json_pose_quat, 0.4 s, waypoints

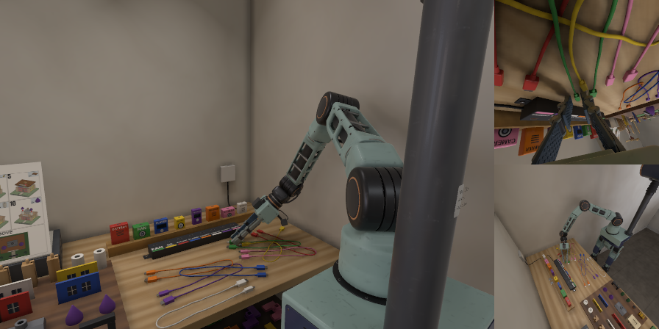R 609 -97 23, 37 61 -70, -86 51 0, 22. Camera -192 448 518, 78 -58 -22, -59 -80 0
{"arm": {"position": [0.609, -0.097, 0.023], "rotation": [0.336, -0.456, 0.802, 0.190], "gripper": 0.022}}

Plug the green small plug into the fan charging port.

{"arm": {"position": [0.608, -0.096, 0.018], "rotation": [0.333, -0.456, 0.804, 0.188], "gripper": 0.000}}
